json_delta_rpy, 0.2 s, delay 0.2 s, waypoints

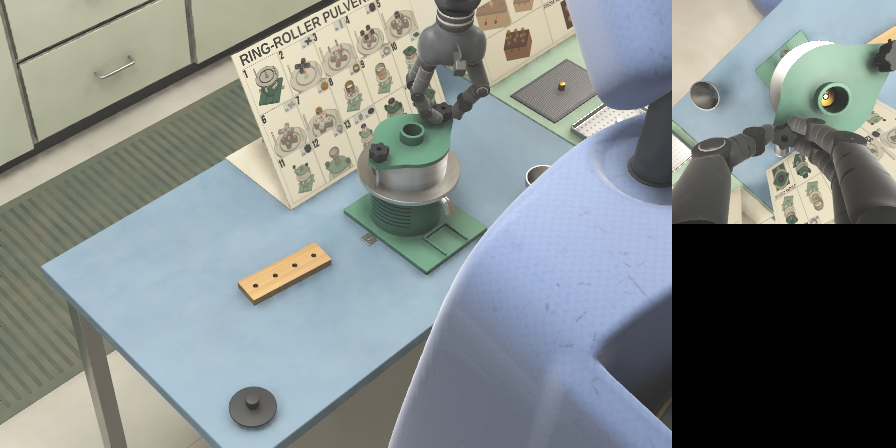R 725 -398 209, 0 0 -100, 56 83 0, 18, tips 0 -22 176, 15 14 177, -15 23 178. Base. Camera -312 582 1360, 57 -41 -71, -58 -82 1

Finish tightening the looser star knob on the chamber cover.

{"arm": {"position": {"x": 2.7, "y": 1.3, "z": 1.4}, "rotation": {"roll": -0.1, "pitch": 0.2, "yaw": -24.8}, "grip": 0.02, "thumb": {"thumb_x": 0.0, "thumb_y": 20.6, "thumb_z": -8.8}, "index": {"index_x": 0.0, "index_y": -13.5, "index_z": -5.5}, "middle": {"middle_x": 0.0, "middle_y": -17.7, "middle_z": -5.9}}, "base": {"forward": 0.1, "left": 0.0, "turn_left": 0.0}}
